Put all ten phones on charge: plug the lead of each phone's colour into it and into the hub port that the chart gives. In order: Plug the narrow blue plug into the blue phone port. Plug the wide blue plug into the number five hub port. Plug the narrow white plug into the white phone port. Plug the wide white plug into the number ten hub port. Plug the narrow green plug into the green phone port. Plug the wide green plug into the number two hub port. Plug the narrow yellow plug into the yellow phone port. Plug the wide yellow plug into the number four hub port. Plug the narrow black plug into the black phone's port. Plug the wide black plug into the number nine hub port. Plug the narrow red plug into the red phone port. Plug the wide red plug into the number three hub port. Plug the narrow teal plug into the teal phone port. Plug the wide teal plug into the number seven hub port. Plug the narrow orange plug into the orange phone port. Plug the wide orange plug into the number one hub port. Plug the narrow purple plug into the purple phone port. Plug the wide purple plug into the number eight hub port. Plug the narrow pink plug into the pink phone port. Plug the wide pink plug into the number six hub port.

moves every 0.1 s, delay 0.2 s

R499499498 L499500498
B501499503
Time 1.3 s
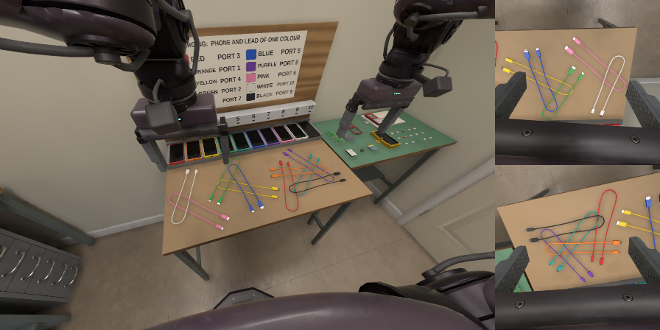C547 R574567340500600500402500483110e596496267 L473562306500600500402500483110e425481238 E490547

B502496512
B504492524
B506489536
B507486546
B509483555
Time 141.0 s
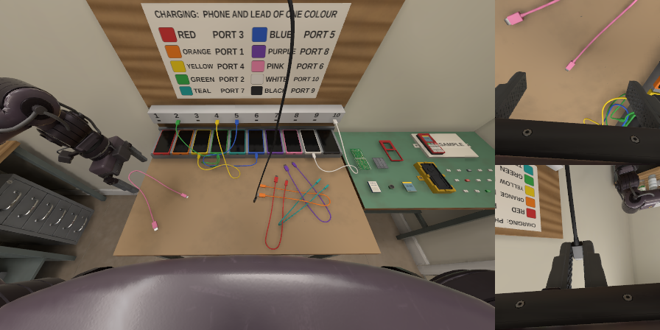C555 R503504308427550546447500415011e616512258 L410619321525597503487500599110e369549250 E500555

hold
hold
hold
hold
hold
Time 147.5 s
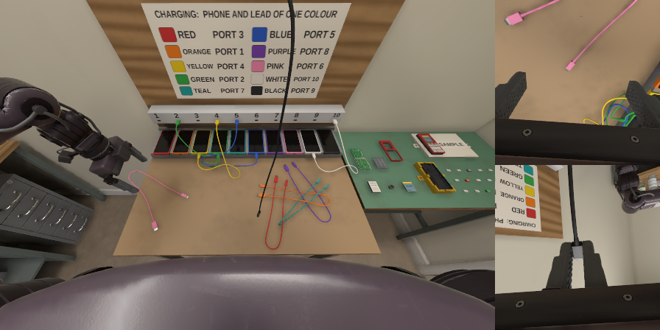C555 R503504308427550546447500415011e616512258 L410619321525597503487500599110e369549250 E500555

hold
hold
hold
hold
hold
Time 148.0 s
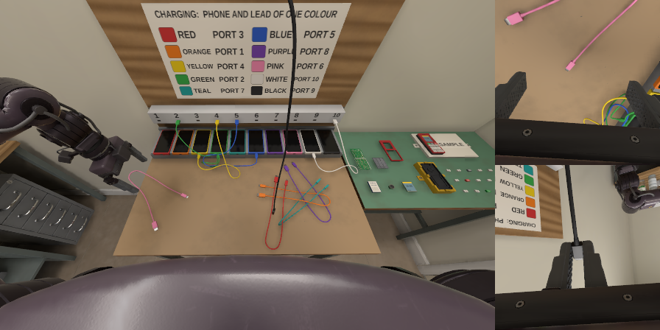C555 R503504308427550546447500415011e616512258 L410619321525597503487500599110e369549250 E500555

R500513503500503500500e502502499
R498527510500506500500e502504501
R497533517500508501500e500504506
R495536522500510501500e497500510
R493536527500512500500e490494514
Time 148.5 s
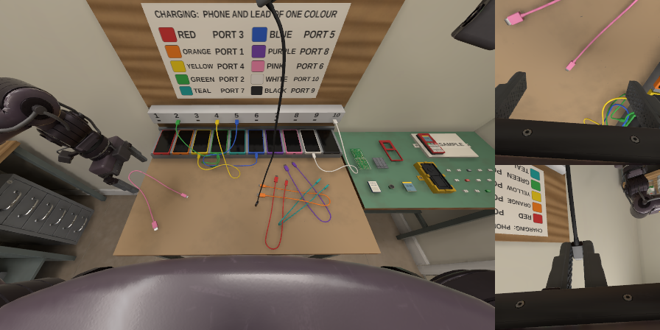C555 R502512312429550550442500418011e616512259 L410619321525597503487500599110e369549250 E500555

R493533531500515499500e483487518
R494529534500516500500e478485521
R498528536500517500500e476485522
R512526535498519498500e479488517
R528523532496519497500e487494510
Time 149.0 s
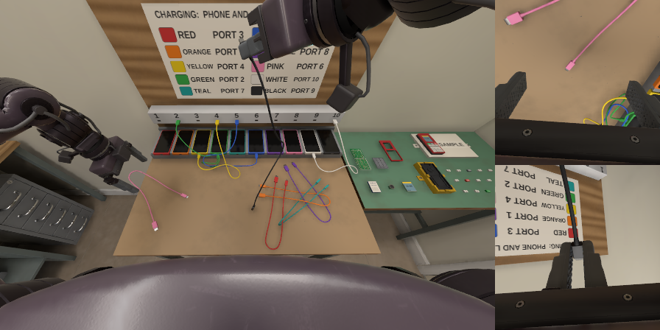C555 R498531329445551566423499436011e610508267 L410619321525597503487500599110e369549250 E500555

R545516524494516496500e503503500
R558509515491512495500e515510491
R564504508490510496500e519513486
R565503505489510496500e518513485
R565502504489509496500e513511487
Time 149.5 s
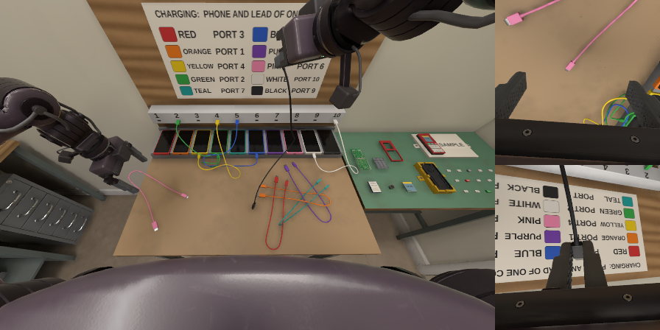C555 R520541343470562572408500461011e608508268 L410619321525597503487500599110e370549249 E500555

R564501504489509496500e512509487
R564502503488509496500e508502485
R564504501488509497500
R560514500489509497500e507507493
R554528500490508498500e507508492
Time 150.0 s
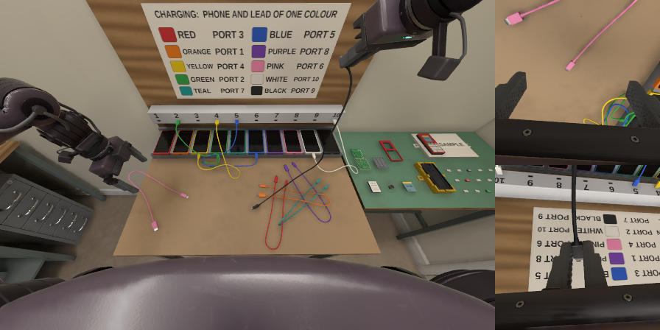C555 R555542346486578561403500478011e617514259 L410619321525597503487500599110e369549249 E500555

R540543500493506498500e510515493
R527554499496504499500e512523495
R519559500497503499500
R516559500497502499500
R514559499497502500500
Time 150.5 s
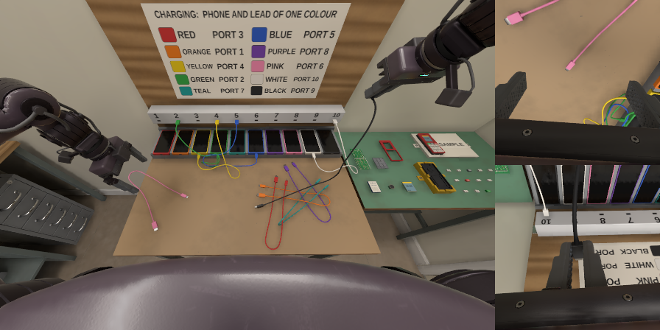C555 R578565347495586550401500489011e622522255 L410619321525597503487500599110e369549249 E500555

R514559499498502500500
R515559499498502500500
R515560499498502500500
R515559500497502500500e503521503
R515559500497502500500e502520504
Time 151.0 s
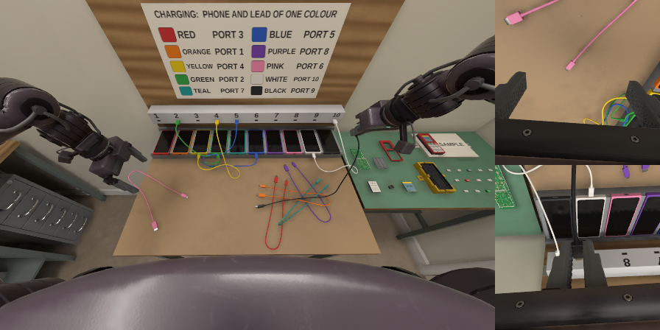C555 R586598348497589545400500493011e627536253 L410619321525597503487500599110e369549249 E500555

R515560500498503500500e500514506
R515559500498502500500e499513509
R514557503498502500500
R512554508499502500500
R507543519499501500500e490509531
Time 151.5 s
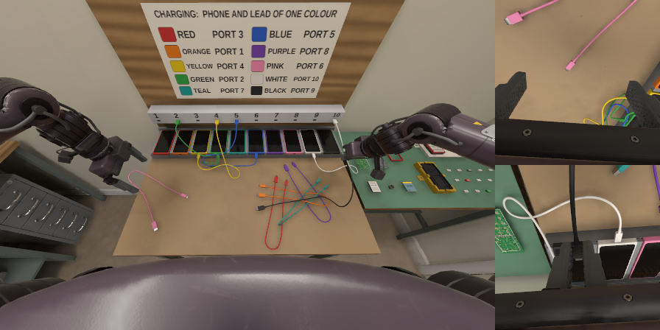C555 R594632348499592540400500497011e628546256 L410619321525597503487500599110e369549249 E500555

R503531528
R500516529
R498503524
R498498513
hold
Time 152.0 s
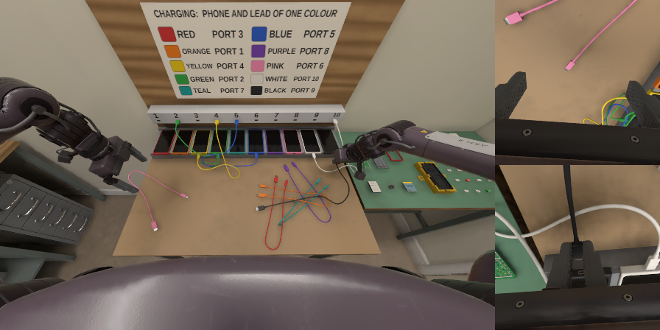C555 R597651360500592539400500499011e622550270 L410619321525597503487500599110e369549249 E500555

hold
hold
R501499500
hold
R499499501
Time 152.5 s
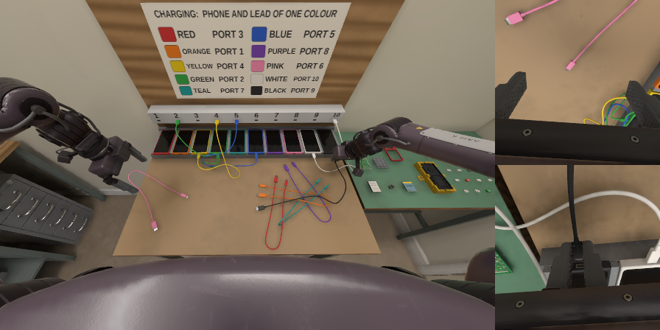C555 R597651362500592539400500499011e621550273 L410619321525597503487500599110e369549249 E500555

R499498505
R499498506
R499499505
R500500505
R500499504
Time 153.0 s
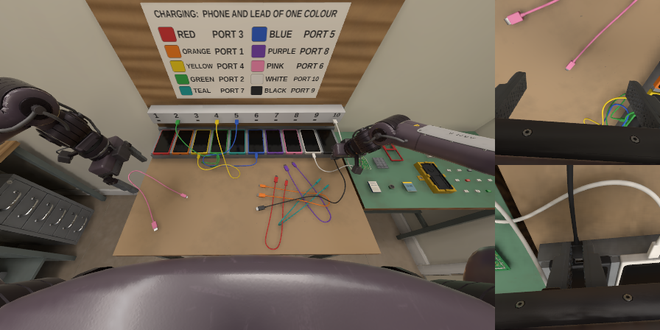C555 R597650365500592539400500499011e620550275 L410619321525597503487500599110e369549249 E500555

R500500505
R500500507
R500500508
R500500509
R500500509
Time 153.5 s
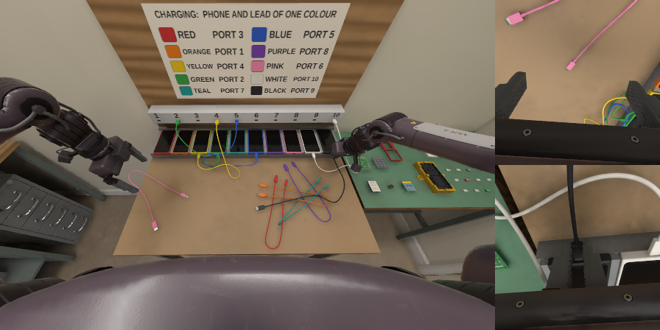C555 R597650367500593538400500499011e619551278 L410619321525597503487500599110e369549250 E500555

hold
hold
hold
R500500503
R500500501502500500512
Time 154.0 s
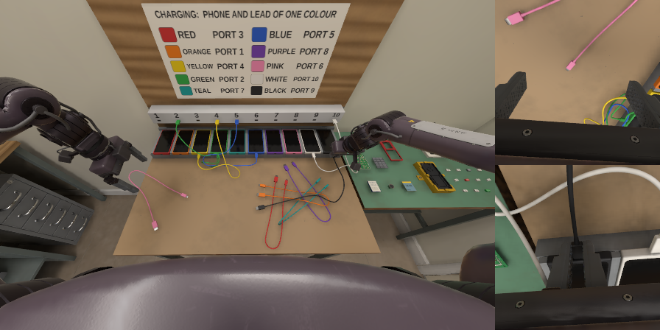C555 R597650368500593538400500499011e618551279 L410619321525597503487500599110e369549250 E500555

hold
hold
R500500500
R500497497
R500487494
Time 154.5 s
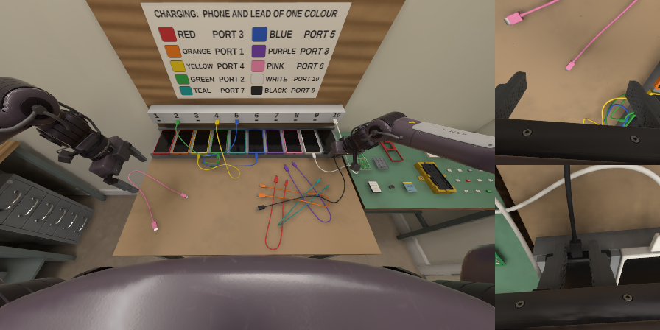C555 R597650368500592539400500499023e618551277 L410619321525597503487500599110e369549249 E500555

R500476490
R498468482500499500500
R493464476500496500500e511488478
R475469473500486500500
R456478472500477500500
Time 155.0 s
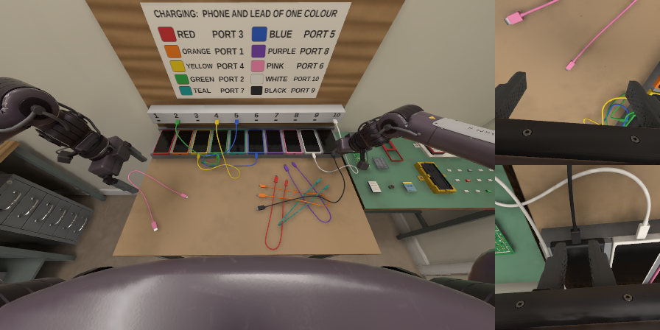C555 R596639362499592539400500498023e622548271 L410619321525597503487500599110e369549249 E500555

R446486473499471500500
R442491475499469500503
R442495473500468500500e496494508
R443498471500468500500
R444501469500468500500
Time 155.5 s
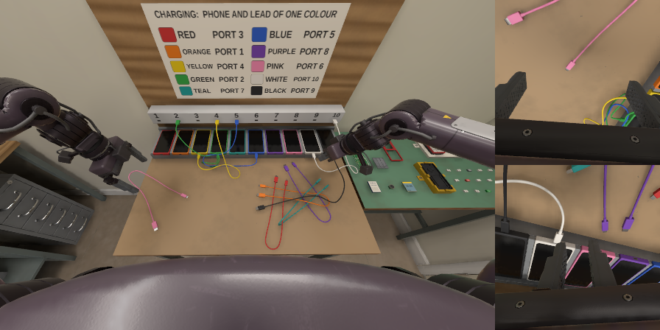C555 R570630348481592534413501451023e625546265 L410619321525597503487500599110e369549249 E500555

R445506467499468501500
R448512466499468501500
R451517465500468500500e483499528
R454521464500468500500e481501530
R456523464500469501500e476505532
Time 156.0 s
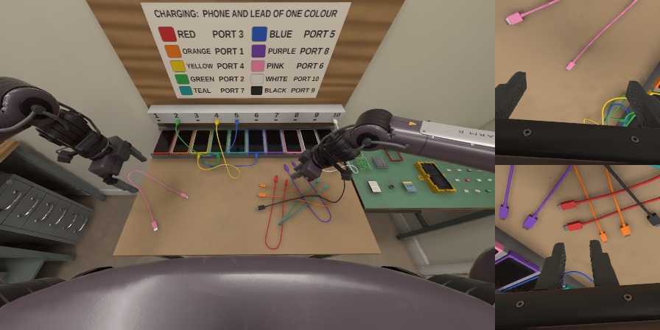C555 R540634330465592517458500409026e620544274 L410619321525597503487500599110e369549249 E500555

R460523465500471501500e473505532
R465521468500473501500e474507529
R474516474500478500500
R483511482500485500500
R492505490500492501500
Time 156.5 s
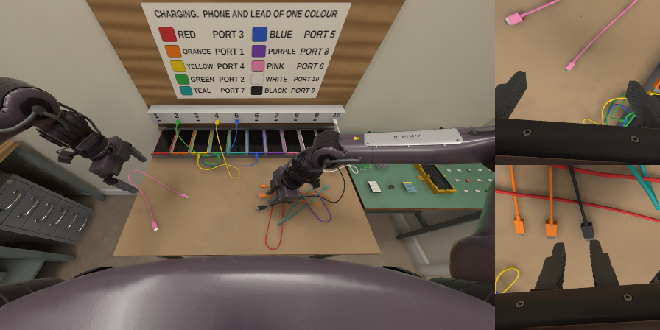C555 R517646311462592495513500401026e608546290 L410619321525597503487500599110e369549249 E500555

hold
R501500499
hold
hold
hold
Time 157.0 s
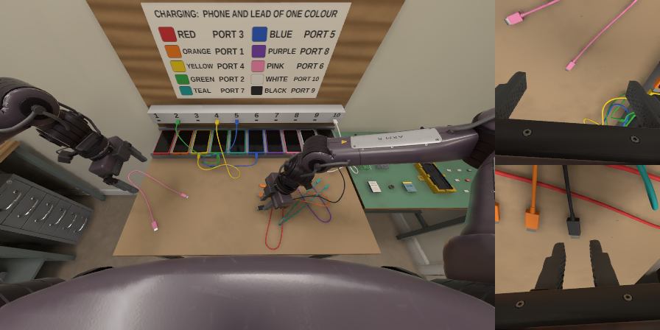C555 R514648308462592491523500403026e603548294 L410619321525597503487500599110e369549249 E500555

hold
R500498500
hold
hold
hold
R500512500
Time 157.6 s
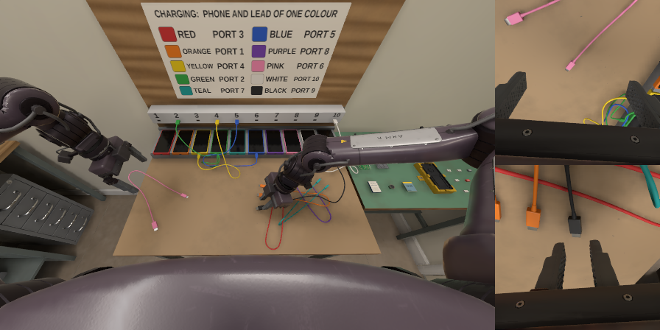C555 R514648308462592491523500403026e603548294 L410619321525597503487500599110e369549249 E500555

R500523501
R500524501
R500519500
R501512499
R501505498
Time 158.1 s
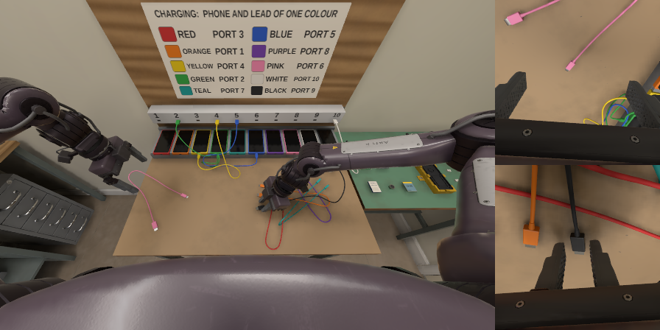C555 R513657309462592491523500403026e601552296 L410619321525597503487500599110e369549249 E500555

hold
hold
R501501499500499500474
hold
hold
hold
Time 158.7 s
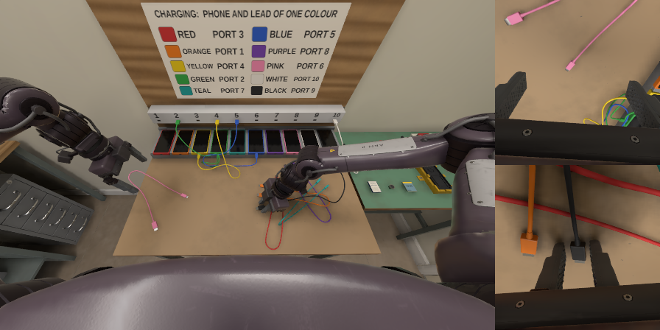C555 R513659309462592491524500403026e600554297 L410619321525597503487500599110e369549249 E500555

hold
hold
hold
hold
R500489500500508499500e502493499
R501477503500516499500
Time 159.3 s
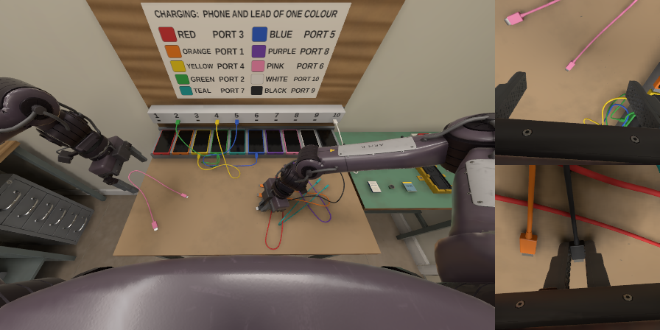C555 R513659309462592491524500403015e600554297 L410619321525597503487500599110e369549249 E500555

R506473509500521500500
R513475517500524501500
R521477527501525500500
R527480534500526500500e515491485 Le500500503
R532482539500528500500e514490485
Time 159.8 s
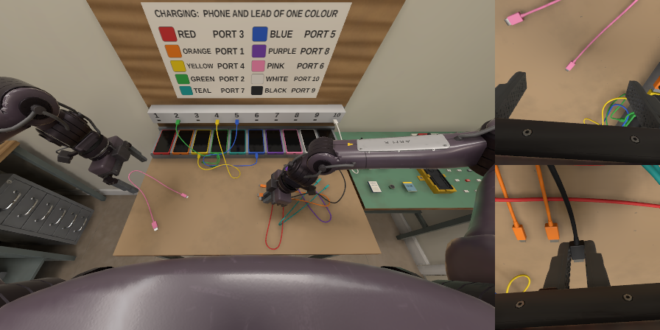C555 R517647315461592505488500401015e607550292 L410619321525597503487500599110e369549249 E500555

R536483543500530500500
R539483543500530500500
R542483541500530500500
R543482539501530500500
R544483538501529500500
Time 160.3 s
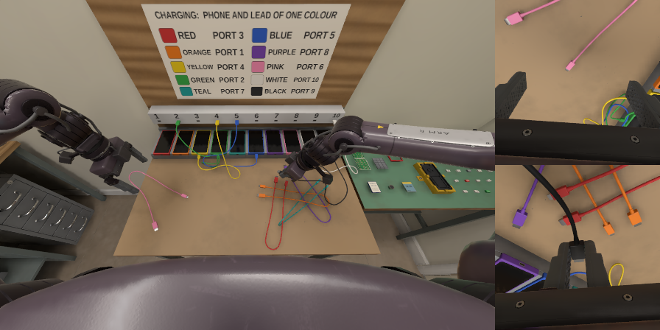C555 R536638338469592524437500422015e614547283 L410619321525597503487500599110e369549249 E500555

R545483537500529499500e500493499
R546483536500530499500e497492503
R546483535500529499500e495494506
R543485535501527500500e492495510
R535489538501522500500
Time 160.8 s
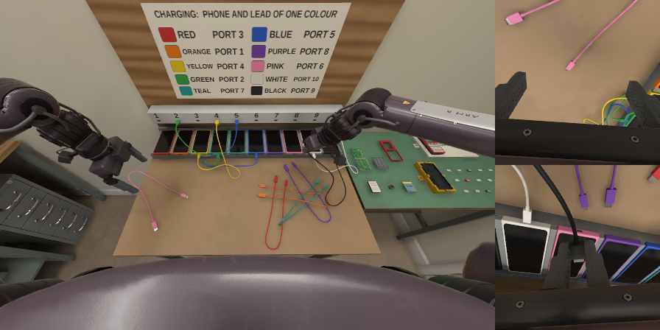C555 R561629359488592537405500469015e617544279 L410619321525597503487500599110e369549249 E500555

R525494540500515499500
R513499540500508499500
R503502538
R499501531501500500500
R499499522
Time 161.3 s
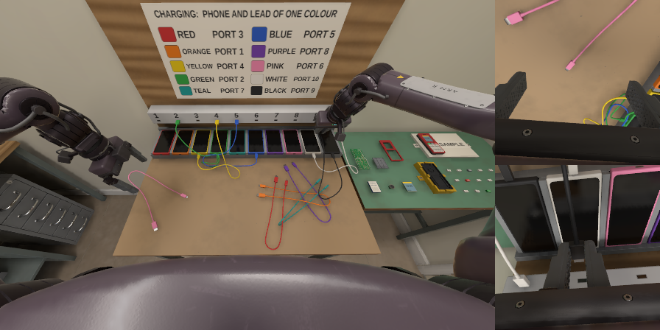C555 R575625382500592539400500499015e609542288 L410619321525597503487500599110e369549249 E500555

R500499511
hold
hold
hold
hold
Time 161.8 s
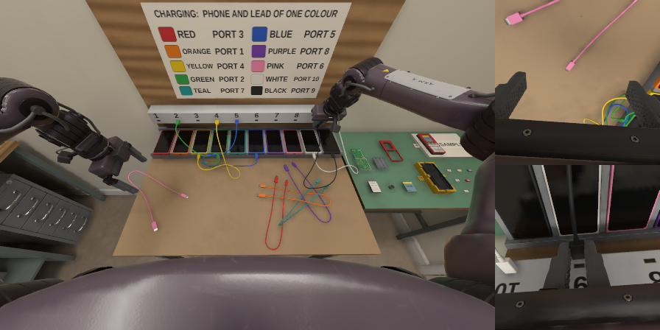C555 R574625390500592539400500499015e601544295 L410619320525597503487500599110e369549249 E500555

hold
R500499502
R501499505e491499507
R500499506e490498507
R500499505
R501500504
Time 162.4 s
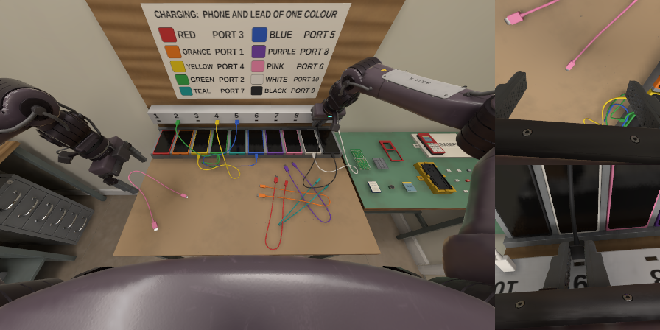C555 R574626392500592539400500499015e600544296 L410619321525597503487500599110e369549249 E500555

R501500505
R501500506
R501500508
R501500509
R501500511
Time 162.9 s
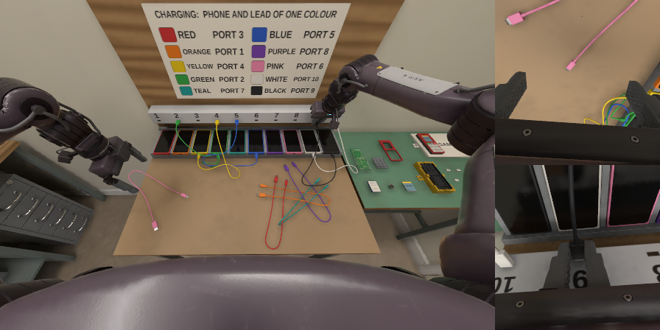C555 R574625395500592538400500499015e597543299 L410619321525597503487500599110e369549250 E500555

hold
hold
hold
R500500504 L514503502500497500496
R500500502502500500512 L530506503500494500488
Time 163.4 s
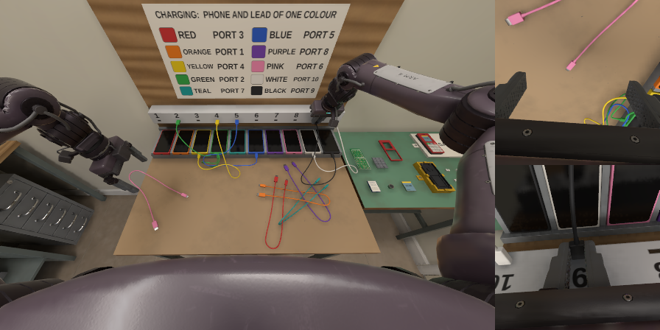C555 R575625396500593538400500499015e595544301 L410619321525597503487500599110e369549251 E500555

R500500502 L544508504500490499500
L553510505500487498487e507499522
R500501501 L558511505501486498500e510498528
L561511505502486498491e514500534
L562512504501485498500e517502541
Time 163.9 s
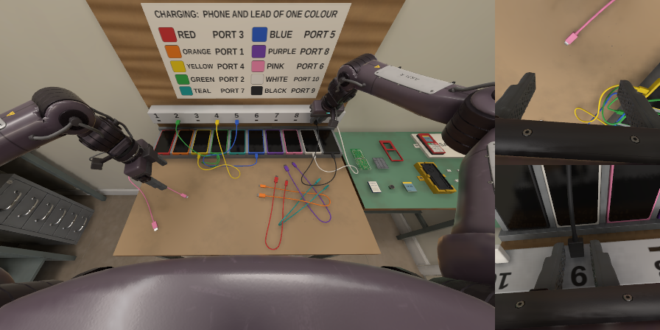C555 R574625396500592539400501499027e596544299 L431624323526596507470501595090e371549256 E500555

L562512505501485498491
L562512507501485498500
R501497498 L562512507501484498491
R501489494 L561513507502484498500
R500480488 L561512506502485498491e547509544
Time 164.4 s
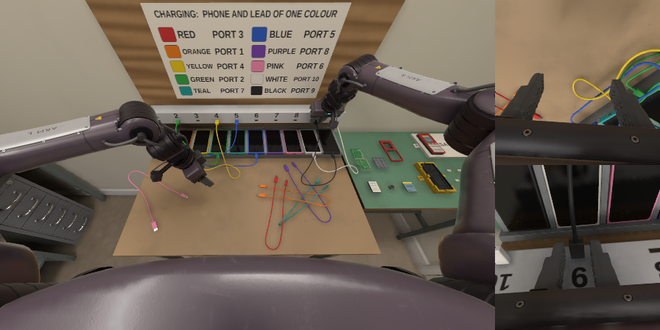C555 R574625396500592539400501499027e596544298 L465631327525595516444501583065e382551279 E500555

R499477475e517489485 L560512505502485498500
R500479461500497500514e526488477 L559512506502484498491
R501486450498486500500e532493469 L560512506502484498500
R501494444497475500530e533499464 L560513506502484499491
R502500444496468500500e529503464 L559514506502483499500
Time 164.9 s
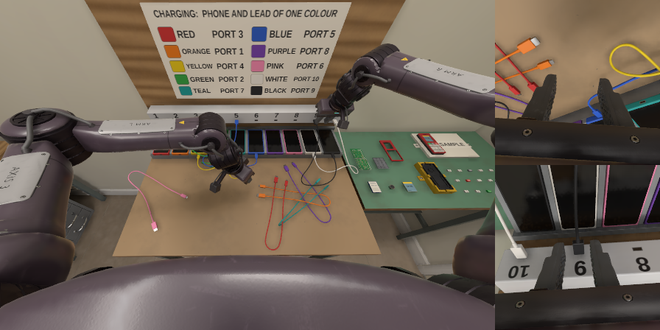C555 R574616382498592539400501494027e605539290 L499638331522594526422501562045e409557302 E500555

R503503447496464499540e523504467 L558513507502483499492
R505504448496463498540e518503470 L553512506502485499500
R507504447496463497540 L547511505502486499496
R510504446496463497527 L536509504502489499500
R513504446497464497527 L524505502502492499500
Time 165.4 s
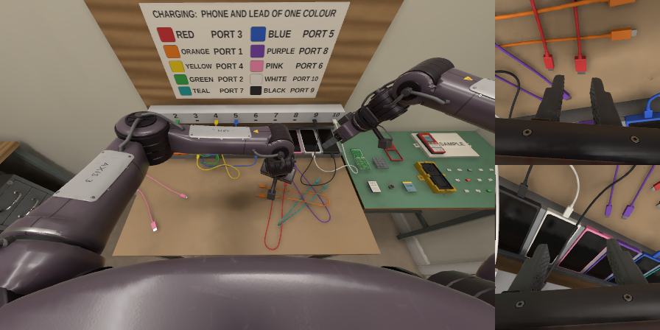C555 R577616353480594526423501436069e620539270 L531646335513593535407500536024e446563309 E500555

R515504448498465497500 L511502502
R515503453498468497507
R513502463498475497500
R510501475499482498500
R505501487499490499500
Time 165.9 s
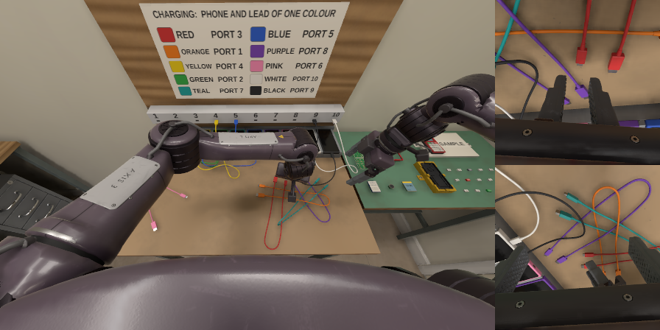C555 R585618326475597507476501403110e627545254 L540648337511592538404500527024e461567306 E500555

hold
R499500498
hold
hold
hold
hold
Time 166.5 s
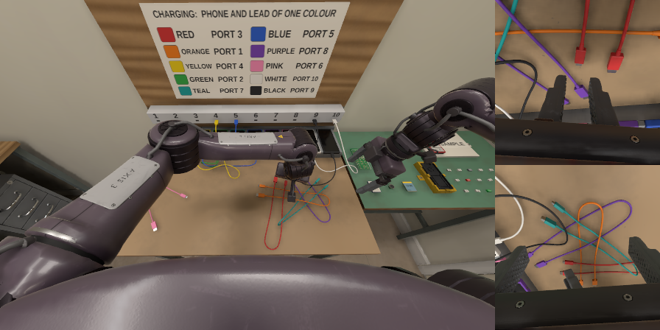C555 R587619322475597503489500401110e628546250 L540648337511592538404500527024e461567306 E500555

R498499498 L498499499
hold
R499498499
hold
R499499499
L499503498
L498511497500501500500
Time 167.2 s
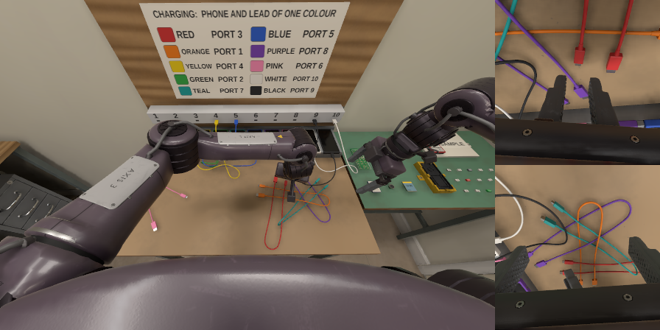C555 R587619321475597503489500401110e628546250 L540648337511592538404500527024e460567306 E500555

L497516497
L497516497500501500500
L498515498500501500500
L499513498
L499509499
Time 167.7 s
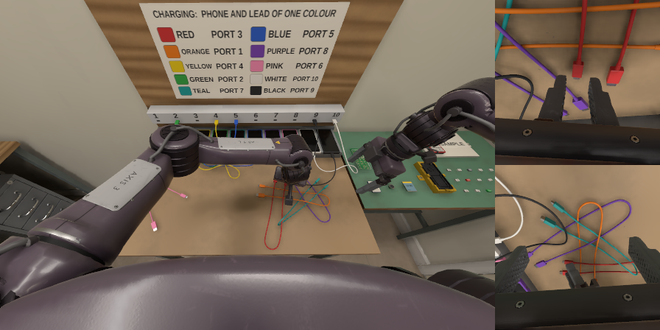C555 R587619321475597503489500401110e628546250 L540654336511592537404500528024e460570306 E500555

L499506499
hold
hold
L499500499500500500476
hold
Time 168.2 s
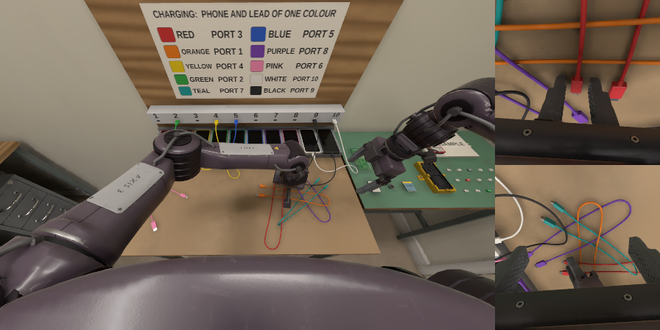C555 R587619321475597503489500401110e628546250 L539659336511592537404500529024e460572305 E500555

hold
hold
L499500499
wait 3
L498487499500492500500e504503498
L496474499501485500500e507502497
